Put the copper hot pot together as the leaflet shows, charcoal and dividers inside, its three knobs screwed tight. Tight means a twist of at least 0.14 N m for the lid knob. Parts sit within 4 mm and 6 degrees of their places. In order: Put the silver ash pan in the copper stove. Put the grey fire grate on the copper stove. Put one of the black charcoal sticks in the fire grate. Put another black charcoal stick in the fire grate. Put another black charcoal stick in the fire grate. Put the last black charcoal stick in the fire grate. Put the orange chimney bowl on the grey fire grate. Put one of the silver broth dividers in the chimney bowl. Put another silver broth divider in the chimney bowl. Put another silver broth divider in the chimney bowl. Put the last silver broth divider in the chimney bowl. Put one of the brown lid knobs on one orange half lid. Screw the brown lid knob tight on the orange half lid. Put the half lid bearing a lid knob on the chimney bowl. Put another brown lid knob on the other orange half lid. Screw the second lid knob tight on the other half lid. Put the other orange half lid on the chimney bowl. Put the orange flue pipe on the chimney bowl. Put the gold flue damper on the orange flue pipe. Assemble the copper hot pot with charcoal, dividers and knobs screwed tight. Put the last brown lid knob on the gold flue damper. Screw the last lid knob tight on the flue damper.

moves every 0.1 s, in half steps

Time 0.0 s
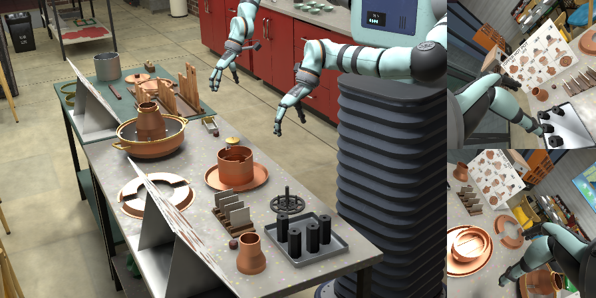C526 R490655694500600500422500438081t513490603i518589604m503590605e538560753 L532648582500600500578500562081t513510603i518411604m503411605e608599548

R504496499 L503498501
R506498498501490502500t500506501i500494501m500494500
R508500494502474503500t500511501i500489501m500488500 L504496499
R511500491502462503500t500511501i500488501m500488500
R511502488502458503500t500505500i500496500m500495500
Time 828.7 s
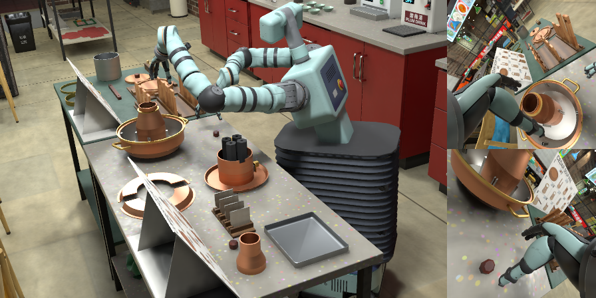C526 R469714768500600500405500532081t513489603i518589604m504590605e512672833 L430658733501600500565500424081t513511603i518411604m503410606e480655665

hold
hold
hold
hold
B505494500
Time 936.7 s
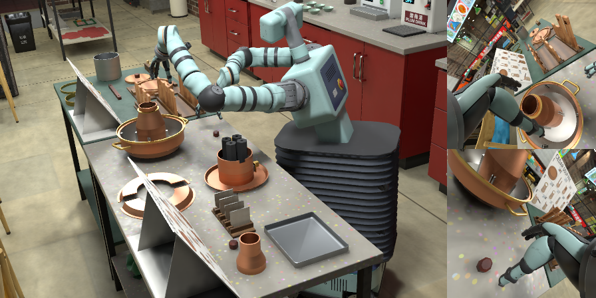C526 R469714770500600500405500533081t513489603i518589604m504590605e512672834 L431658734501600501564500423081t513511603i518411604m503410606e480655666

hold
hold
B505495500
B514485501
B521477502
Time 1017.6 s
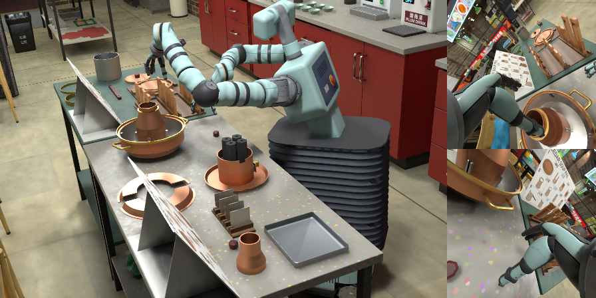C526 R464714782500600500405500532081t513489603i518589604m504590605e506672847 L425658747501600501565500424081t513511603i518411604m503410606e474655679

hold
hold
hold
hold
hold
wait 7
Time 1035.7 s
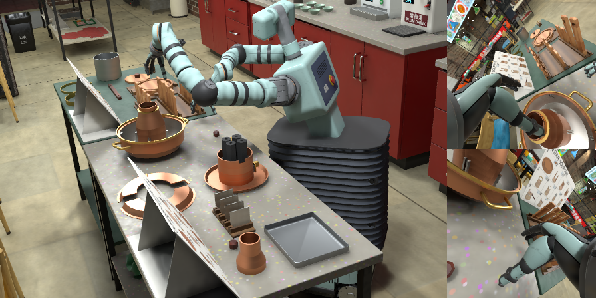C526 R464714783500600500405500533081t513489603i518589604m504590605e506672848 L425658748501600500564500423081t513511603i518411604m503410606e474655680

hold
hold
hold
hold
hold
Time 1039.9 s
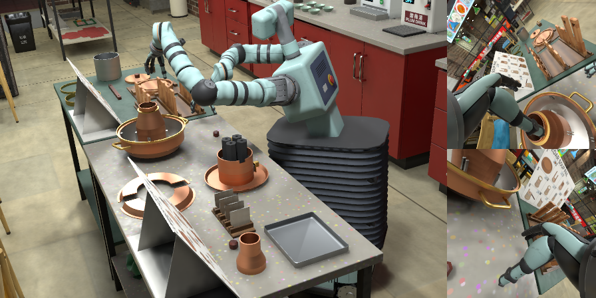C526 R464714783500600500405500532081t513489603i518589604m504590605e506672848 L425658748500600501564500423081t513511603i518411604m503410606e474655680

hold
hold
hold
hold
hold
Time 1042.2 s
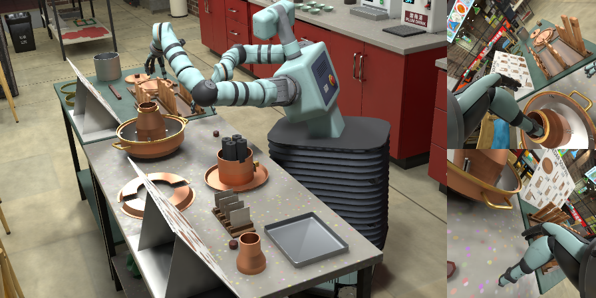C526 R464714783500600499405501533081t513489603i518589604m504590605e507672846 L425659748501600500564499423081t513511603i518411604m503410606e474655678

B475524502
B475524502
B482517501
hold
hold
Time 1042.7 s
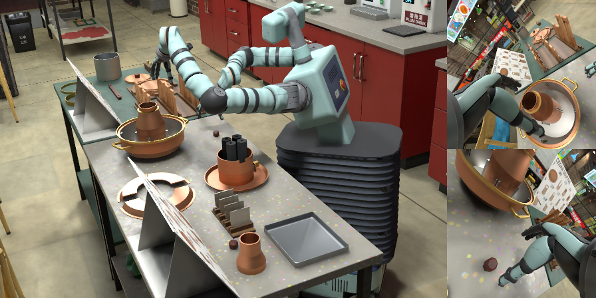C526 R470713767500600501405500532081t513489603i518589604m504590605e512672833 L432658731500600501565501424081t513511603i518411604m503410606e480655665

hold
hold
hold
hold
hold
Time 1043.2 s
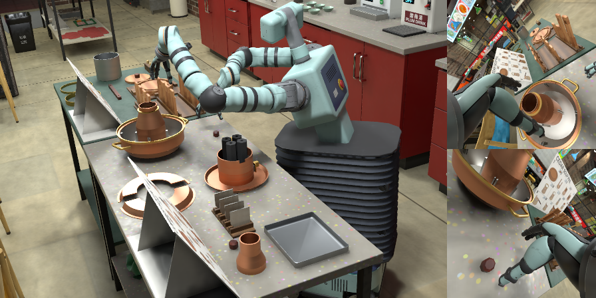C526 R470714768500600500405500532081t513489603i518589604m504590605e512672833 L431658732500600501565500424081t513511603i518411604m503410606e480655665

hold
hold
hold
hold
hold
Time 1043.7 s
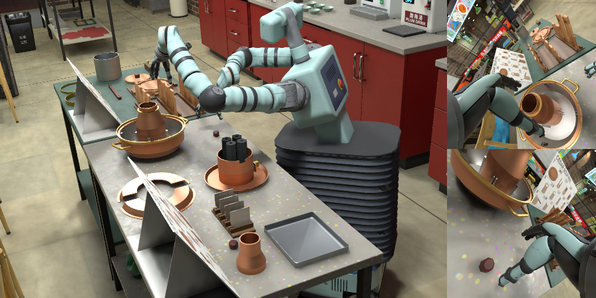C526 R470714768500600500405500532081t513489603i518589604m504590605e512672833 L431658733501600501565500424081t513511603i518411604m503410606e480655665

hold
B505496500
B515487501
B524479501
B526476501
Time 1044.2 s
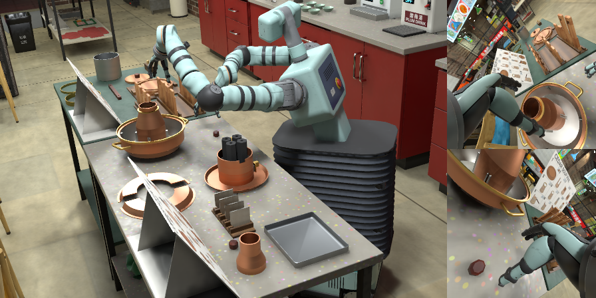C526 R466714775500600500405500532081t513489603i518589604m504590605e508672841 L428658739500600501565500424081t513511603i518411604m503410606e476655673

B521481500
B510491500
hold
hold
hold
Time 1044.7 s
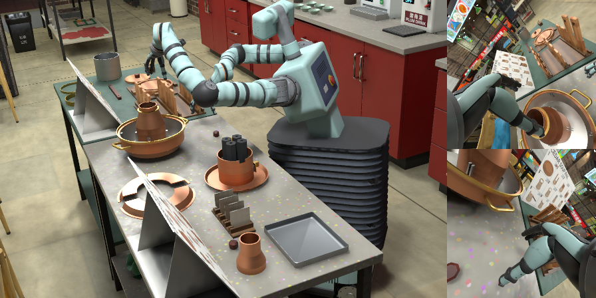C526 R463714781500600500405500532081t513489603i518589604m504590605e505672846 L425658746500600501565500424081t513511603i518411604m503410606e474655678

hold
hold
hold
hold
hold
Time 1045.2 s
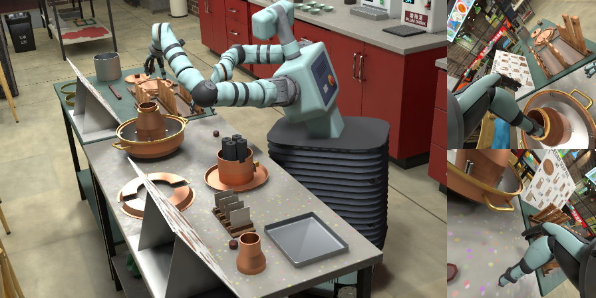C526 R463714782500600500405500532081t513489603i518589604m504590605e505672847 L424658746501600501565500424081t513511603i518411604m503410606e474655679

hold
hold
hold
hold
hold
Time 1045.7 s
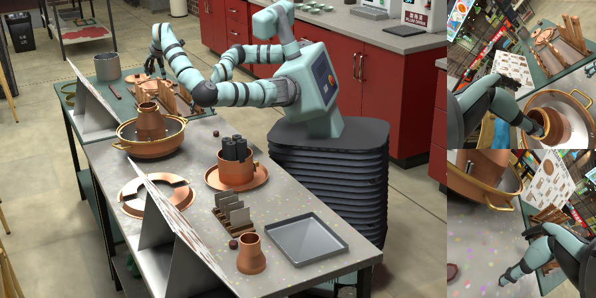C526 R463714782500600500405500532081t513489603i518589604m504590605e505672847 L424658746501600500565500424081t513511603i518411604m503410606e474655679

hold
hold
hold
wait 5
B499501500
B493506500
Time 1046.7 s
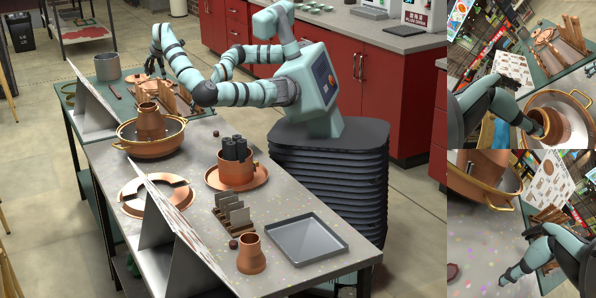C526 R463714782500600500405500532081t513489603i518589604m504590605e505672846 L424659746501600500565500424081t513511603i518411604m503410606e474655678

B482515500
B474522499
B475522499
B483514500
hold
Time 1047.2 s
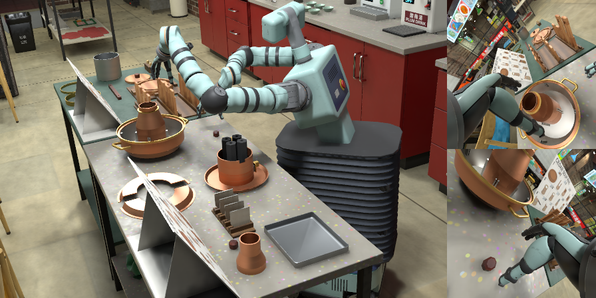C526 R471713767500600501405499532081t513489603i518589604m504590605e512672834 L432658731500600501565501424081t513511603i518411604m503410606e480655666

hold
hold
hold
hold
hold
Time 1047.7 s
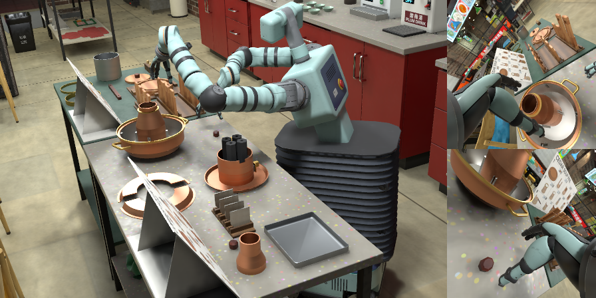C526 R470714769500600500405500532081t513489603i518589604m504590605e512672834 L431658733500600501565500424081t513511603i518411604m503410606e481655666

hold
hold
hold
hold
hold
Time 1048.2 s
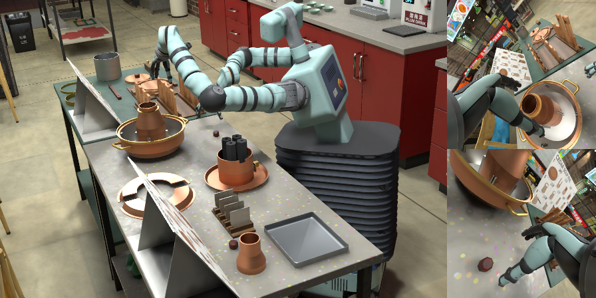C526 R470714769500600500405500532081t513489603i518589604m504590605e512672834 L431658734501600501565500424081t513511603i518411604m503410606e480655666

hold
hold
B504496500
B514487499
B523478498
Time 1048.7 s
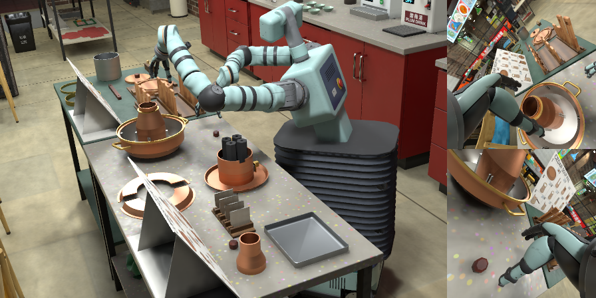C526 R469713771500600501405500532081t513489603i518589604m504590605e511672838 L430658735500600501565501424081t513511603i518411604m503410606e479655670

B525476498
B519482499
hold
hold
hold
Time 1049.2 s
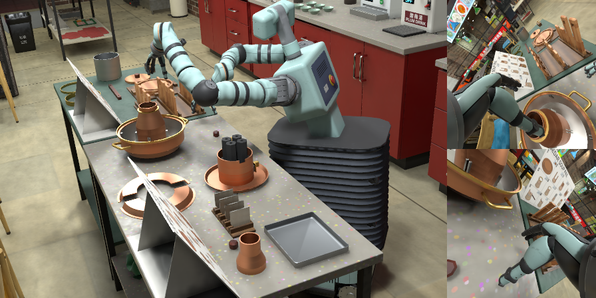C526 R465713782500600500405500532081t513489603i518589604m504590605e507672847 L426658747500600501564501423081t513511603i518411604m503410606e475655679

hold
hold
hold
hold
hold
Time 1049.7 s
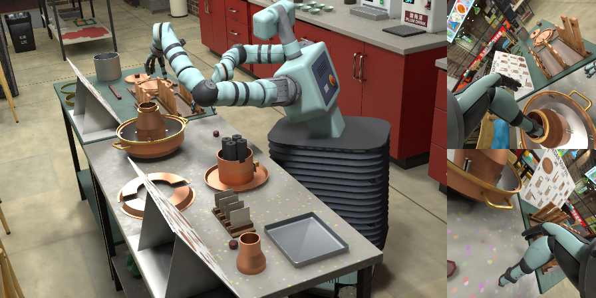C526 R464714783500600500405500533081t513489603i518589604m504590605e507672847 L425659748501600500564500423081t513511603i518411604m503410606e474655680

hold
hold
hold
hold
hold
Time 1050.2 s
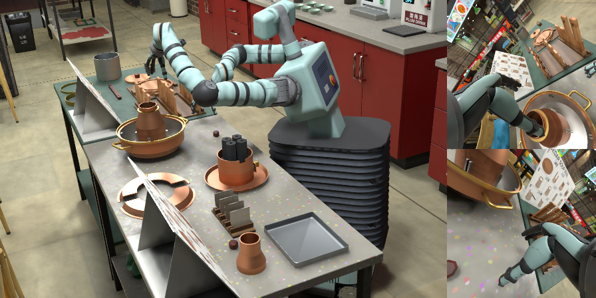C526 R464714783500600500405500533081t513489603i518589604m504590605e507672847 L425658748501600500564500423081t513511603i518411604m503410606e474655679

hold
hold
hold
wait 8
B496505500
B487515500
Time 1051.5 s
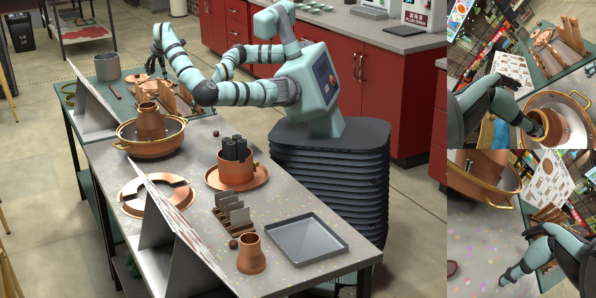C526 R464714782500600499405500532081t513489603i518589604m504590605e507672846 L425659747501600500564500423081t513511603i518411604m503410606e475655678

B479523499
B477526499
B481521500
B491510500
hold
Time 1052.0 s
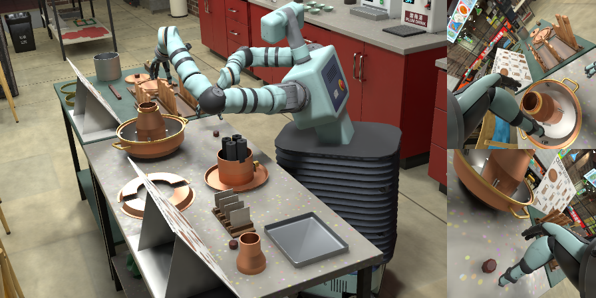C526 R470713767500600501405499533081t513489603i518589604m504590605e512672833 L431658731500600501564501423081t513511603i518411604m503410606e479655665

hold
hold
hold
hold
hold
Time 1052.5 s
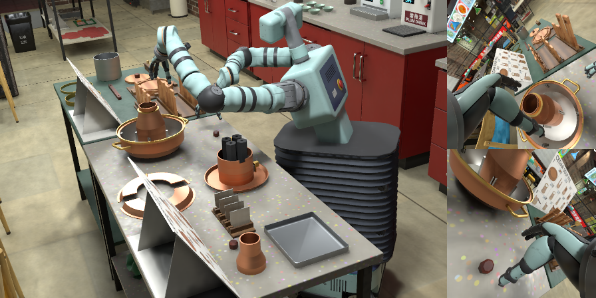C526 R469714768500600500405500533081t513489603i518589604m504590605e512672833 L430658733500600501564500423081t513511603i518411604m503410606e479655665

hold
hold
hold
hold
hold
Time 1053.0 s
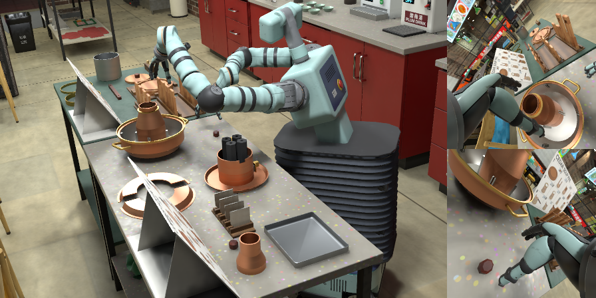C526 R469714769500600500405500533081t513489603i518589604m504590605e512672833 L430658733501600501564500423081t513511603i518411604m503410606e479655665

hold
hold
B502498500
B509490500
B519480500
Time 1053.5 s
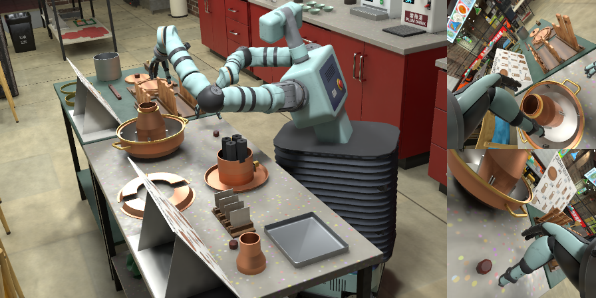C526 R469714770500600501405500533081t513489603i518589604m504590605e511672836 L430658734500600501564501423081t513511603i518411604m503410606e478655668

B525474500
B524475500
B516483500
hold
hold
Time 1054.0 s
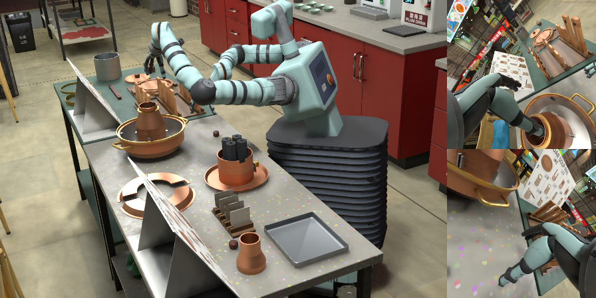C526 R463714786500600499405501533081t513489603i518589604m504590605e506672849 L424659751501600500564499423081t513511603i518411604m503410606e473655680

hold
hold
hold
hold
hold
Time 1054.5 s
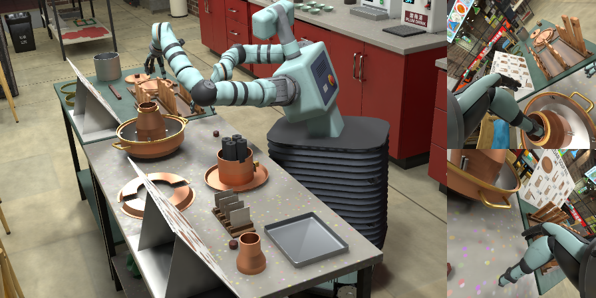C526 R463714784500600500406500533081t513489603i518589604m504590605e506672849 L424659749501600500564500423081t513511603i518411604m503410606e473655681

hold
hold
hold
hold
hold
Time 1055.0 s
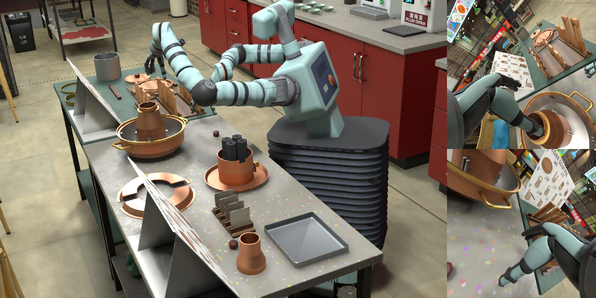C526 R463714784500600500405500533081t513489603i518589604m504590605e506672849 L424658749501600500564500423081t513511603i518411604m503410606e473655681

hold
hold
hold
hold
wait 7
B496504500
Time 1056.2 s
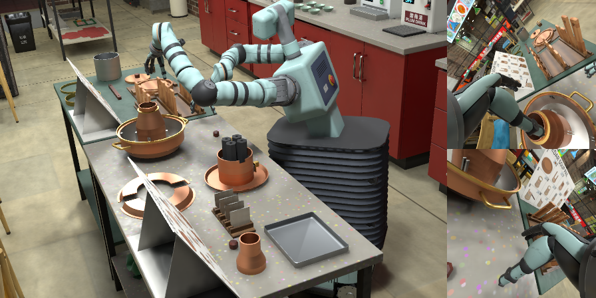C526 R463714784500600500405500533081t513489603i518589604m504590605e506672849 L424658749501600501564500423081t513511603i518411604m503410606e473655681

B487512501
B477521501
B473525501
B476523501
B486514501
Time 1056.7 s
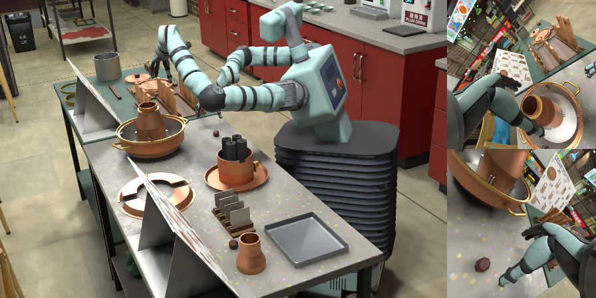C526 R470713768500600501405499532081t513489603i518589604m504590605e512672834 L432658733500600501564501424081t513511603i518411604m503410606e480655666

hold
hold
hold
hold
hold
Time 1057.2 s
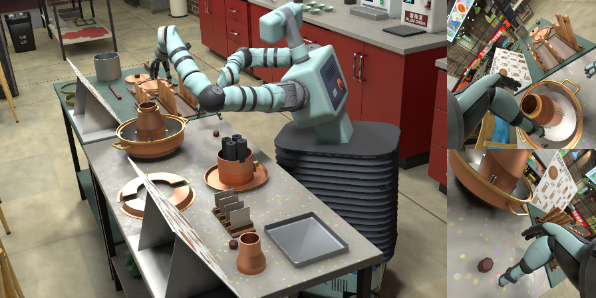C526 R470714769500600500405500532081t513489603i518589604m504590605e512672833 L431658734501600500564500424081t513511603i518411604m503410606e480655665

hold
hold
hold
hold
hold
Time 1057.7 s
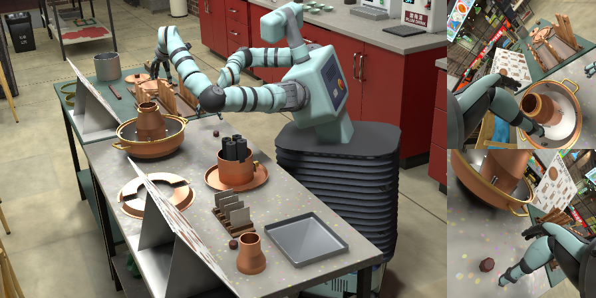C526 R470714768500600500405500532081t513489603i518589604m504590605e512672833 L431659733501600500564500424081t513511603i518411604m503410606e480655665

hold
hold
B501498500
B508491500
B518480501
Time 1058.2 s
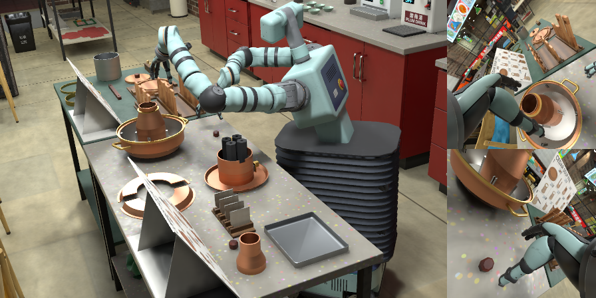C526 R470714769500600500405500532081t513489603i518589604m504590605e512672835 L431658734500600501565501424081t513511603i518411604m503410606e479655667

B524473501
B524474500
B517482500
hold
hold
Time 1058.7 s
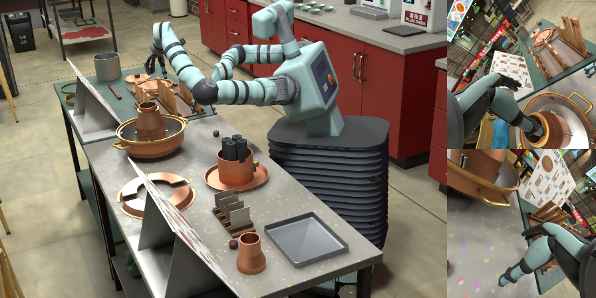C526 R464715785501600499405501532081t513489603i518589604m504590605e506672848 L425659751501600500565499424081t513511603i518411604m503410606e475655680

hold
hold
hold
hold
hold
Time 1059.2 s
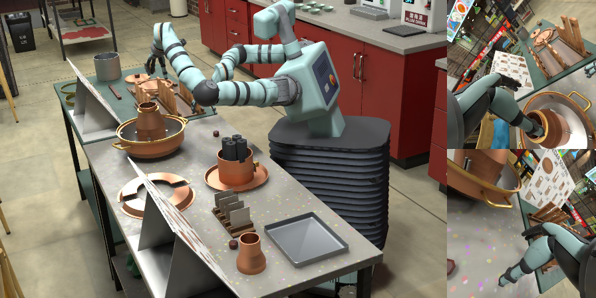C526 R464714784500600500405500532081t513489603i518589604m504590605e507672848 L425659749501600500565500424081t513511603i518411604m503410606e475655680

hold
hold
hold
hold
hold
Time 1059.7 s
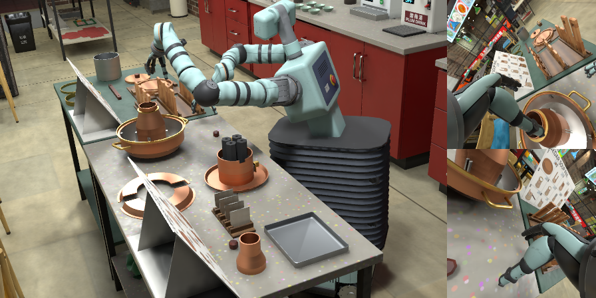C526 R464714783500600500405500532081t513489603i518589604m504590605e507672848 L426658748501600500565500424081t513511603i518411604m503410606e475655680

hold
hold
hold
hold
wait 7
B499501500
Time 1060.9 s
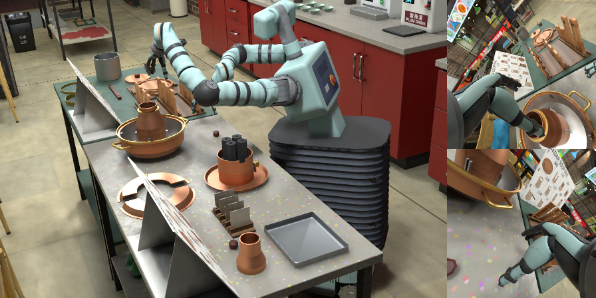C526 R464714783500600500405500532081t513489603i518589604m504590605e507672848 L426658748501600501565500424081t513511603i518411604m503410606e475655680

B494507500
B485518500
B478526500
B478526500
B484519500
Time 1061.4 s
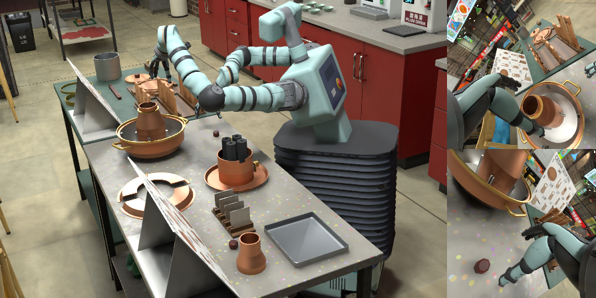C526 R469713768500600501405499532081t513489603i518589604m504590605e510672836 L431658732500600501565501424081t513511603i518411604m503410606e479655668

hold
hold
hold
hold
hold
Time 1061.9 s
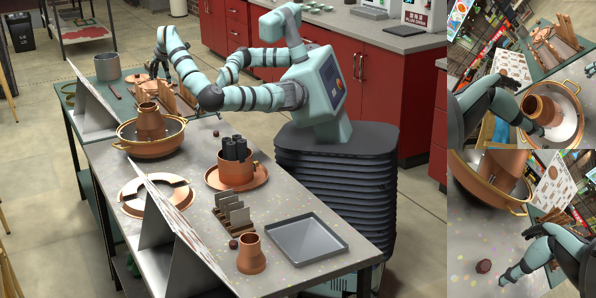C526 R469714769500600500405500532081t513489603i518589604m504590605e511672834 L430658734501600500565500424081t513511603i518411604m503410606e479655666

hold
hold
hold
hold
hold
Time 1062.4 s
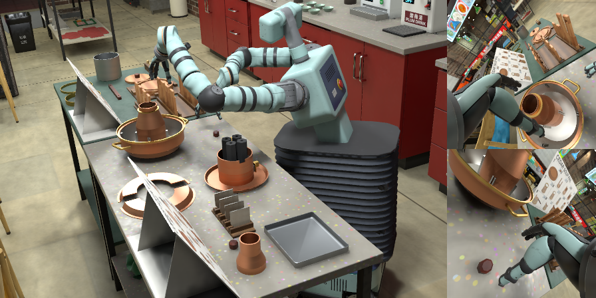C526 R469714769500600500405500532081t513489603i518589604m504590605e511672834 L430658734501600500565500424081t513511603i518411604m503410606e479655666

hold
hold
hold
B505495500
B515485499
